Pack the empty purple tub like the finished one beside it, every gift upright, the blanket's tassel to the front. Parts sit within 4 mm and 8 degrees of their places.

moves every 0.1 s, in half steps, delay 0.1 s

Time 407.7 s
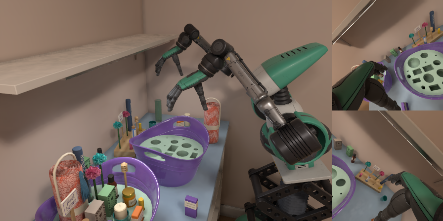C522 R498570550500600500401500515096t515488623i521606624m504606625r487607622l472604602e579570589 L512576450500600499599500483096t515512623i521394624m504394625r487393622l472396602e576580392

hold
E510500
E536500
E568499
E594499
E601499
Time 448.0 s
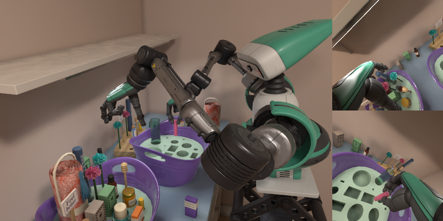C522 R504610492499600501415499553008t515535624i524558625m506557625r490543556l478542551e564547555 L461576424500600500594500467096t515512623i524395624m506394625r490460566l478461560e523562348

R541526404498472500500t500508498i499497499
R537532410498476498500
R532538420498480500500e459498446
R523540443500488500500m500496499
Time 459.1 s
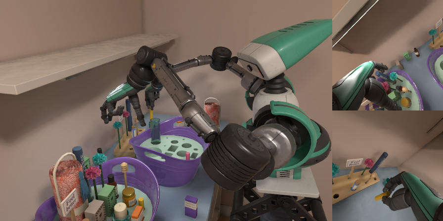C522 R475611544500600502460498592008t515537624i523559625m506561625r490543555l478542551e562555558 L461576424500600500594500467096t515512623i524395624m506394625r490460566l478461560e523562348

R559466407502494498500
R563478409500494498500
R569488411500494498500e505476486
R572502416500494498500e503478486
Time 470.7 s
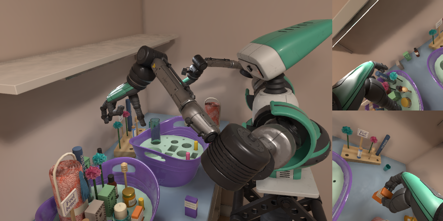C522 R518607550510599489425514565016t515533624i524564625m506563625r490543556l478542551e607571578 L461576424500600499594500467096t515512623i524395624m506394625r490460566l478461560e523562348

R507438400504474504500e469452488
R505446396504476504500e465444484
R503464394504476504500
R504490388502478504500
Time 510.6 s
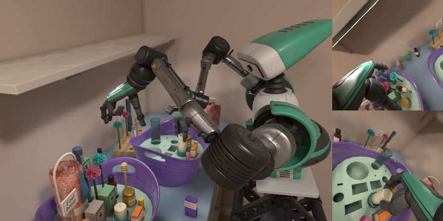C522 R509623482502600503464498593029t516524625i524568625m506568625r490543556l478541551e549540528 L461576424500600500594500467096t515512623i524395624m506394625r490460566l478461560e523562348

R500552500t500513497e485516487
R500530500
R500510500
hold
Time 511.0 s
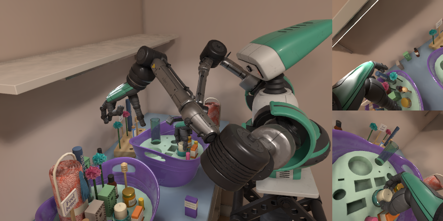C522 R510632482502600503464498593029t516524625i524568625m506568625r490543556l478541551e546544525 L461576424500600500594500467096t515512623i524395624m506394625r490460566l478461560e523562348

hold
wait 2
Rt500506499i500497500m500497499
Rt501500500i500499500m500499500
Rt500499500i500501500m500501500
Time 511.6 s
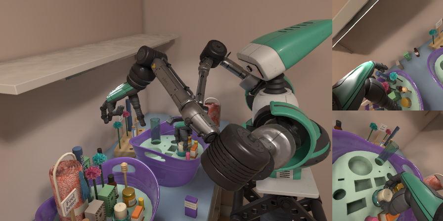C522 R510632482502600503464498593029t516524625i524568626m506568625r490543556l478541551e546544525 L461576424500600500594500467096t515512623i524395624m506394625r490460566l478461560e523562348

Rt500498500i500502500m500502500
Rt500498500i500503500m500503500
Rt500497500i500503500m500503500
Rt499493500i500507500m500508500r500500503l500500502
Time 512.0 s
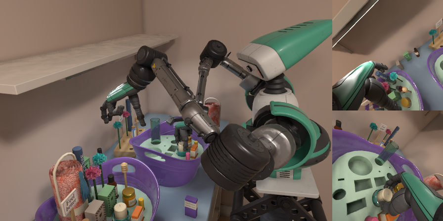C522 R510632482502600503464498593034t516521625i524571626m506571626r490543556l478541551e546544525 L461576424500600500594500467096t515512623i524395624m506394625r490460566l478461560e523562348

Rt499494500r500499504l500499503
Rt499496500i500505500m500505500r500497505l501498506
Rr500498506l500499503
Rr500500504
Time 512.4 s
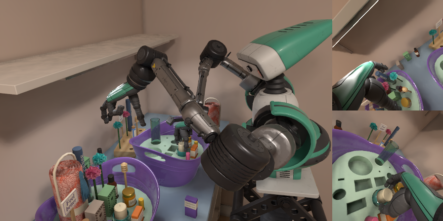C522 R510632482502600503464498593047t515515625i524577626m506578626r490541561l478540555e546544525 L461576424500600500594500467096t515512623i524395624m506394625r490460566l478461560e523562348

Rr500501503l500500502
R500488500r500500502 L508506500500504500500t500495501i500509501m500506500
R500468500 L522520503500512500500t500489501i500514501m500511500
R498456504l500500502 L536538506500522500500t500489501i500514501m500512500
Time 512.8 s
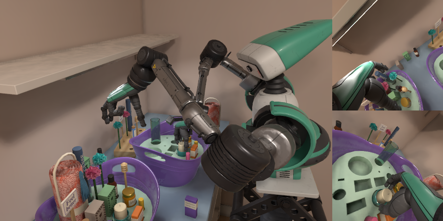C522 R509629482502600503464498593048t515515625i524578626m506578626r490541565l478540557e547543526 L463577425500600499593500464091t515507624i524403626m506399625r490460566l478461560e524563347

R495462512r500500501 L546554504500532500500t500487500i500511500m500512500
R487468529l501500501 L550560505500538500500t500488500i500511500m500512500
R475468551r500500501l501500501 L548560504500540500500t500487500i500511500m500512500
R462464574500498500500 L544556504500540500500t500487500i500511500m500512500
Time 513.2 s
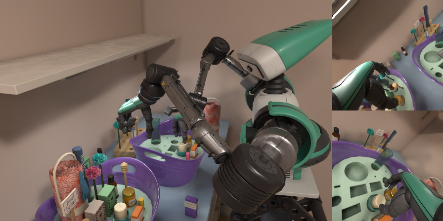C522 R508623485502600503464498593048t515515625i524578626m506578626r490540566l478540559e549541529 L471587425499600499584500445065t515494624i524416626m506412625r490460566l478461560e528569342

R455460590500496500500l500499501e541492560 L544554504502542498500t500488500i500510500m500512500
R451456598500494502500e545494560 L542550502502542498500t500490500i500505500m500507500
R449454600500492502500e545498558 L542550500500542498500t500498500i500504500m500505500
R449458600500492502500e539504552 L540548498500540500500t500498500m500503500
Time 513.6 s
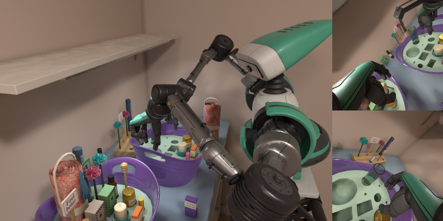C522 R498615503502600502461499592048t515515625i524578626m506578626r490540566l478539560e557540541 L480598426499600500564500423040t515480624i524426626m506425625r490460566l478461560e533577337

R447464599500494502500e534508546 L540546498500540500500i500503500
R443474599500494502500e524516539 L540544498500540500500t500494499i500504499m500504499r500500498l501499498
R437488599500492502500e512520531 L542544498500542498500t500499500i500501500m501501500r500500499l501500500
R431502597500492502500e501526524 L540544496500542498500t500499500i500499500r500499500
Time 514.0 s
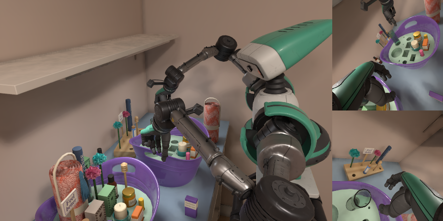C522 R487608523501600501457500590048t515515625i524578626m506578626r490540566l478539560e564542550 L488608426499600500540500408034t515478624i524430625m506428625r490460565l479461559e539582334

R427514592500492502500e491528516 L542544496500542500500r500500501l500500501
R423522588500494502500e480534509 L542542494500540500500m500499500
R422526586500494502500e474536503 L544542494500540500500
R422524582500494502500e470536496 L546542494500542498500
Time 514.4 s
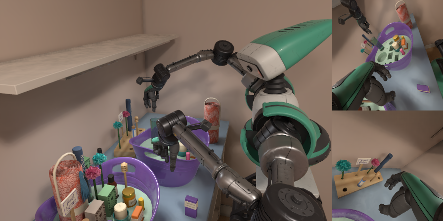C522 R472611542501600500452500588048t515515625i524578626m506578626r490540566l478539560e562548554 L497617425499600500512500401036t515478624i524428626m507428625r490460566l479461560e543585333

R426522580500494502500e466538492 L548546496500542498500
R436516569e469534488 L548548496500542500500
R453510552e475524487 L548552496500540500500
R472506531502498502500 L546560496500540500500
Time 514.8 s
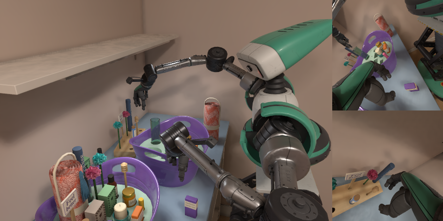C522 R458615558501600500449501586048t515515625i524578626m506578626r490540566l478539560e556555553 L506626424499600500482500402036t515478624i524428626m507428625r490460566l479461560e545587332

L540564496500538500500
L530564498500534500500
L516552499500524500500
L506534500500514500500
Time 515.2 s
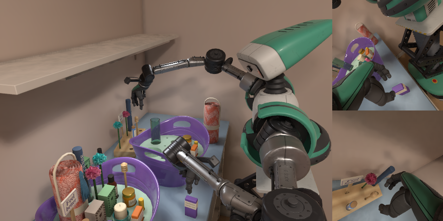C522 R456615561500600501448500586048t515515625i524578626m506578626r490540566l478539560e554557551 L513639423500600500458500409036t515478624i524428626m507428625r490460566l479461560e545587332

L502516500
R500498500
hold
hold
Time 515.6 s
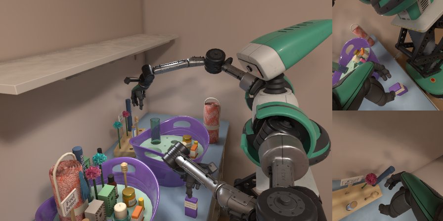C522 R456615561500600501448500586048t515515625i524578626m506578626r490540566l478539560e554557551 L514642423500600500455500411036t515478624i524428626m507428625r490460566l479461560e543587333

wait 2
L496512498
L492526498500502500500
L494540498
L498546498t500498500i500503500m500503500
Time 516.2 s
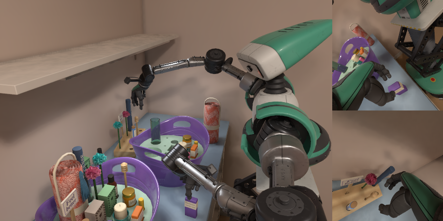C522 R456615561500600501448500586048t515515625i524578626m506578626r490540566l478539560e554557551 L513646423500600500454500411036t515478624i524428626m507428625r490460566l479461560e542587333

L500540498t500495500i500505500m500505500
L502528500i500505500
L502514500t500496500i500506500m500505500
Lt500496500i500506500m500505500
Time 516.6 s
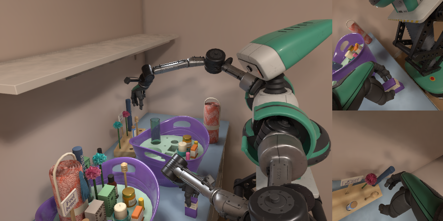C522 R456615560500600501448500586048t515515625i524578626m506578626r490540566l478539560e554557551 L513653423500600500454500411027t515474624i524433626m506432625r490460566l479461560e541587334

L500500500i500506500m500505500
Lt500496500i500506500m500505500
Lt500496500i500506500m500505500
Lt500501500i500501500m500505500
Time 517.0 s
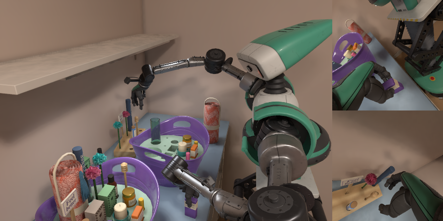C522 R456615560500600501448500586048t515515625i524578626m506578626r490540566l478539560e554557551 L513653423500600500454500411019t515471624i524438626m506437625r490460566l479461560e541587333

Lt500497499i499503499m500501499
L500498500t501491497i499504498m500502498r500500498l500500498
L500488500t501485496i499506498m499503498r500500497
L500478500i499506498m499505498l501500497
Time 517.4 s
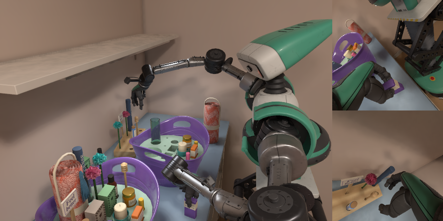C522 R456615561500600501448500586048t515515625i524578626m506578626r490540566l478539560e554557551 L513653423500600500454500411017t515472624i524440626m507439625r490460566l479461560e541587333

L500474500i499507498r500500497
L500478500m500506498r500500497l501499497
L500486500
Lr500500497l500500498
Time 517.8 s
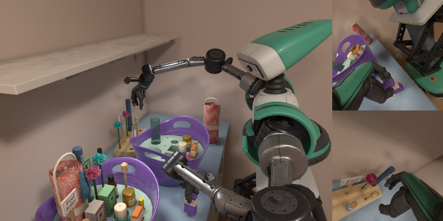C522 R456615561500600501448500586048t515515625i524578626m506578626r490540566l478539560e554557551 L513649423500600500454500411016t515470624i524440626m506439625r490460562l479461556e542587333

L502498500r500500497l500500498
hold
Lr500499497l500499498
L500486500500496500500
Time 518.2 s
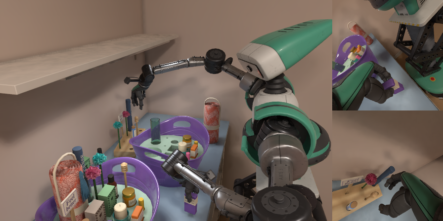C522 R456615560500600501448500586048t515515625i524578626m506578626r490540566l478539560e554557551 L513648423500600500454500411016t515470624i524440626m506439625r490460559l479460554e542587333

L500464500500490500500
L498438502500482500500t502488497r499499499l500499499
L496418502500470500500
L494410502500462498500
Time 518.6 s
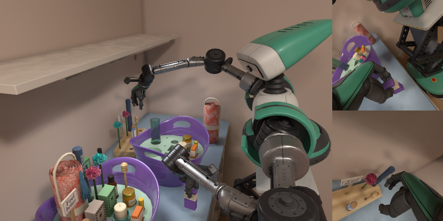C522 R456615560500600501448500586048t515515625i524578626m506578626r490540566l478539560e554557551 L513642423500600500460500408016t515470624i524440626m506439625r490459557l479459552e545587332

L492412502500460498500r500498499l500500499
L486418505502460500500
L484424507500460500500e504506500
L479428511500458498500
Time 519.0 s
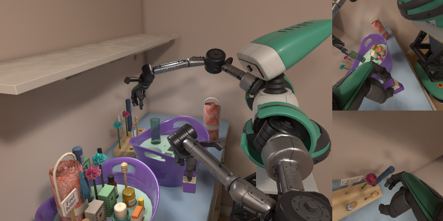C522 R456615560500600501449500586048t515515625i524578626m506578626r490540566l478539560e554557551 L511624423500600500486500401016t515470624i524440626m506439625r490457556l478458551e550588331

L473434515500458498500
L471444523500458500500
L468450534500460500500
L472456545500460500500
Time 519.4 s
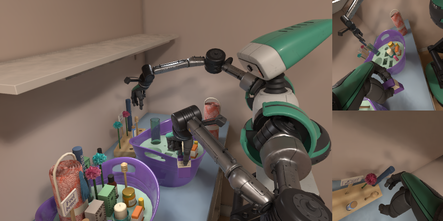C522 R456615560500600501449500586048t515515625i524578626m506578626r490540566l478539560e554557551 L506611426500600500515500401016t515470624i524440626m506439625r490457556l478459551e546586332

L477462551500458500500
L485466555502458500500
L491470560502458500500
L497476564500458500500
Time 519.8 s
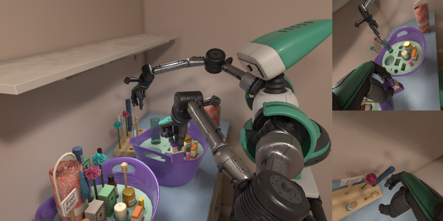C522 R456615561500600501449500586048t515515625i524578626m506578626r490540566l478539560e554557551 L501603436500600501543500410016t515470624i524440626m506439625r490457556l478459551e535578336

L499482568500458500500
L500494570500458500500
L502506572502458500500e440440571
L503524568502458500500e446442579
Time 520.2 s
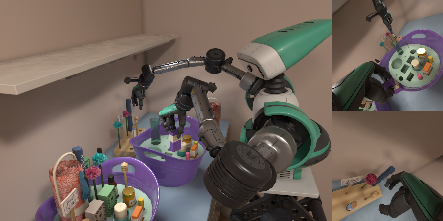C522 R456615560500600501449499586048t515515625i524578626m506578626r490540566l478539560e554557551 L501600450500600501567501426016t515470624i524440626m506439625r490457556l478459551e522568347

L503540564500458500500
L503558554500458500500
L504572546502460500500
L502574532502466500500
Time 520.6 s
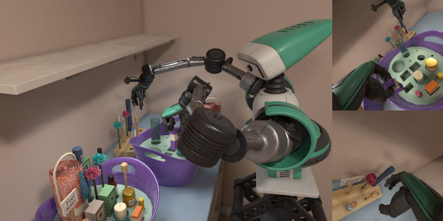C522 R456615561500600501449499586048t515515625i524578626m506578626r490540566l478539560e554557551 L501607463500600501585501448016t515470624i524440626m506439625r490457556l478459551e511558364

L501562516500476500500e475500551
L500538506500486500500
L500516500
hold
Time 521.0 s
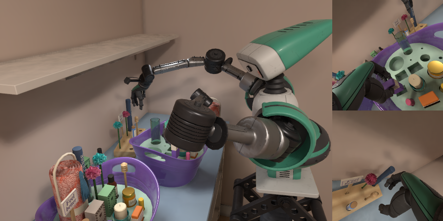C522 R456615561500600501448500586048t515515625i524578626m506578626r490540566l478539560e553557551 L501620468500600501593501464016t515470624i524440626m506439625r490457556l478459551e505558375

hold
hold
L502506498500502502500
L504514496
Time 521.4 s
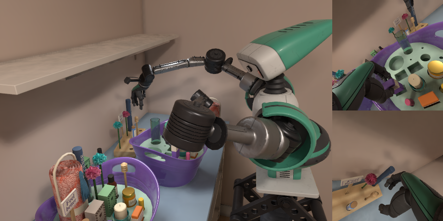C522 R456615561500600501448500586048t515515625i524578626m506578626r490540566l478539560e554557551 L501620467499600501594501465016t515470624i524440626m506439625r490457556l478459551e505558375

L504520496500502502500
L502522498
L502522500
L500522500
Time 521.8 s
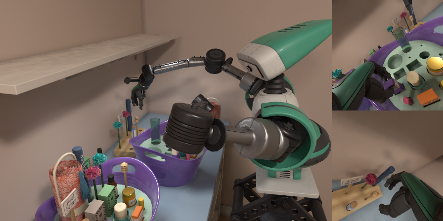C522 R456615560500600501448500586048t515515625i524578626m506578626r490540566l478539560e554557551 L502625467498600501593502464016t515470624i524440626m506439625r490457556l478459551e504560375

L500532500
L500540500
L500534500
L500520500e498500508
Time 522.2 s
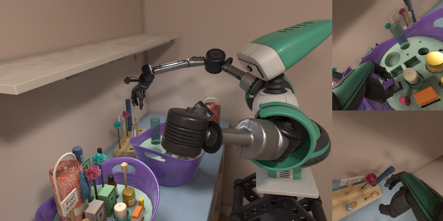C522 R456615561500600501448500586048t515515625i524578626m506578626r490540566l478539560e554557551 L501632467498600501593502464016t515470624i524440626m506439625r490457556l478459551e502564377

L500508500e500494502
Le500498500
hold
hold
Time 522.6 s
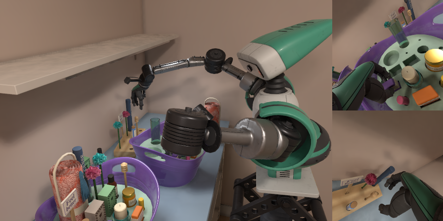C522 R456615561500600501449500586048t515515625i524578626m506578626r490540566l478539560e554557551 L501633467498600501593502464016t515470624i524440626m506439625r490457556l478459551e502563377

hold
L502500500t501494499i499504499m500503499
Lt499500500i500501500m500501500
Lt500501500i500499500m500499500
Lt500501500i500498500m500498500
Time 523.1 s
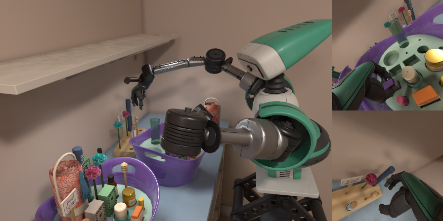C522 R456615561500600501448500586048t515515625i524578626m506578626r490540566l478539560e554557551 L502633467498600501593502464017t515472624i524440626m507439625r490457556l478459551e502563377

Lt500502500i500497500m500497500
Lt500502500i500497500m500497500
Lt500506500i500491500m500493500r500502504l500501503
Lt500503500i500493500
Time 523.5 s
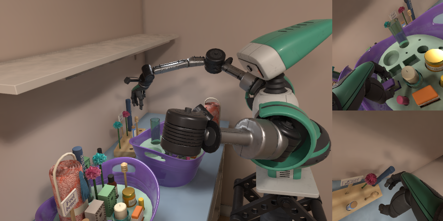C522 R456615561500600501448500586048t515515625i524578626m506578626r490540566l478539560e554557551 L502633467498600501593502464022t515473624i524437626m507436625r490457556l478459551e502563377

Lr500502507l501502506
hold
Ll500500503
Lr500500502l500500502
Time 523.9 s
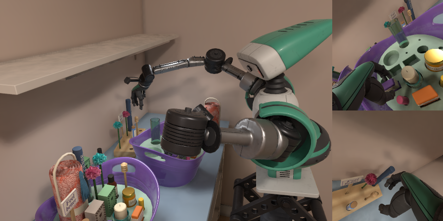C522 R456615561500600501448500586048t515515625i524578626m506578626r490540566l478539560e554557551 L502633467498600501593502464031t515476624i524430626m507430625r490459562l478461556e502563377

L500488500r500500502
L500468500r500500502l501500502
L498456500t500505500i500495500m500495500r500500502
L492460504t500508500i500492500m500492500l501500501
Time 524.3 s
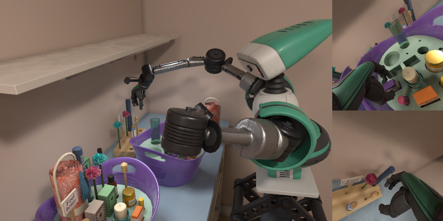C522 R456615561500600501448500586048t515515625i524578626m506578626r490540566l478539560e554557551 L501631467498600501593502464031t515476624i524430626m507430625r490459565l478461558e503562376

L475472511t500508500
L453482520500502502500
L430484531502504504500m500498500e497496510
L412482538504508506500e495500512
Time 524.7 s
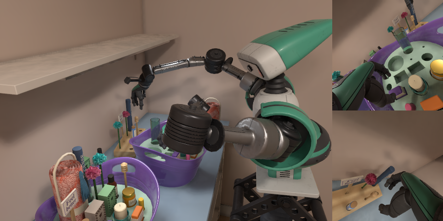C522 R456615560500600501449500586048t515515625i524578626m506578626r490540566l478539560e554557551 L497624469498600501593502463047t515484624i524423626m507422625r490459566l479461559e504561376

L402478543504512506500e493504516
L398478545506516508500e491508518
L398480547505516510500e491504522
L398482545505518510500e489510527
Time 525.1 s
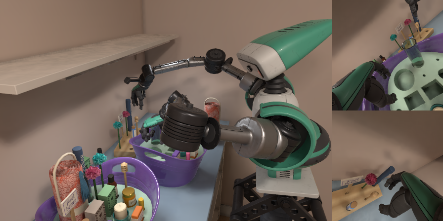C522 R456615561500600501449500586048t515515625i524578626m506578626r490540566l478539560e553557551 L478621478495600504590506456048t515485624i524422626m507421625r490459566l479461559e502561379

L396492541505518510500e487518527
L392498537507518510500e487522525
L390510530507516510500e487522529
L389518524505516510500e486528533
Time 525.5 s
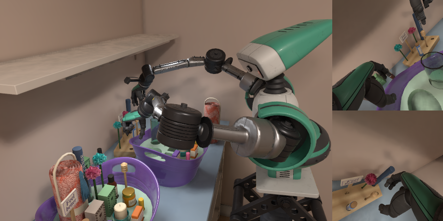C522 R456615561500600501448500586048t515515625i524578626m506578626r490540566l478539560e554557551 L457618487489599508583513446048t515485624i524422626m507421625r490459566l479461559e500564385

L389522520505514510500e486532537
L391530519504510508500e486538547
L395534517504506506500e487540555
L401540515e489544566
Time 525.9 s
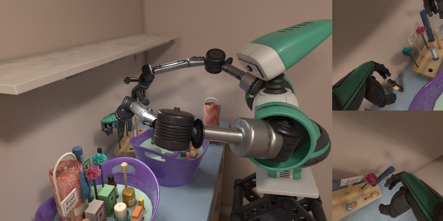C522 R456615560500600501449499586048t515515625i524578626m506578626r490540566l478539560e554557551 L434622491485598512577519439048t515485624i524422626m507421625r490459566l479461559e497570394

L421542512
L448540507
L474528505
L490514501
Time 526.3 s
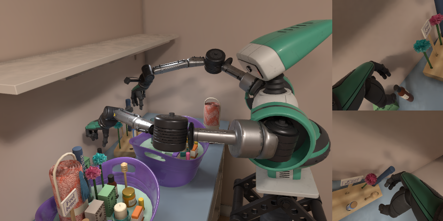C522 R456615561500600501448500586048t515515625i524578626m506578626r490540566l478539560e554557551 L418631494485598513576520438048t515485624i524422626m507421625r490459566l479461559e495578405

hold
hold
hold
L504518502
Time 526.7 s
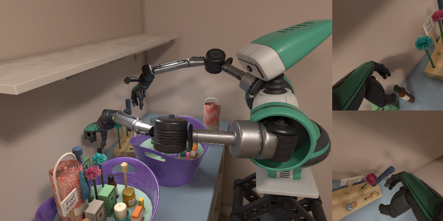C522 R456615560500600501448500586048t515515625i524578626m506578626r490540566l478539560e554557551 L417632494484598514576521438048t515485624i524422626m507421625r490459566l479461559e495580406

L506540506
L506564506
L502572502t500496500i500505500m500503500
L502566500t500494500i500507500m500505500
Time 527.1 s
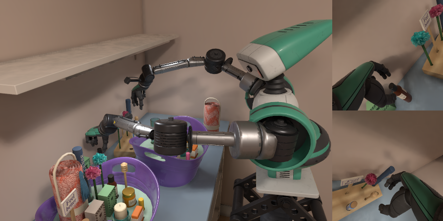C522 R456615561500600501449500586048t515515625i524578626m506578626r490540566l478539560e554557551 L417641495484598514576521438048t515485624i524422626m507421625r490459566l479461559e495585408

L500550500i500507499m500505500e503518512
L500526498t500495500i500508499m500505500
Lt500496500i500507500m500505500
Lt500496500m500505500
